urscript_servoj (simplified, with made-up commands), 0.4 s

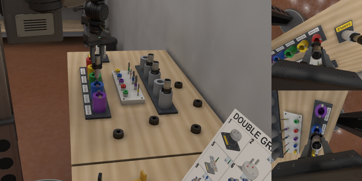R joints 96 -11 -110 121 -69 -6 115, 312 17 209, 0 0 -100, -97 -24 0, 31. L joints 100 48 -121 133 -68 -11 120, 372 313 209, -1 0 -100, 78 63 0, 31. Torso joints 930. Base. Camera -64 -1193 738, 38 80 -47, 92 -40 6
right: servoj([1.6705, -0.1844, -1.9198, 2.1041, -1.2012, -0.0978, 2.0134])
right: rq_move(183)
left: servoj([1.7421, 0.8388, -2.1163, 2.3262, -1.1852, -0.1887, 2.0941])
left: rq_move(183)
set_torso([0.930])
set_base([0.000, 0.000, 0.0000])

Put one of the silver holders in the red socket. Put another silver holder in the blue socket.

right: servoj([1.6022, -0.1942, -1.9752, 2.0539, -1.1872, -0.1583, 1.9709])
right: rq_move(255)
left: servoj([1.6612, 0.8329, -2.1316, 2.2843, -1.1466, -0.2719, 2.0437])
left: rq_move(254)
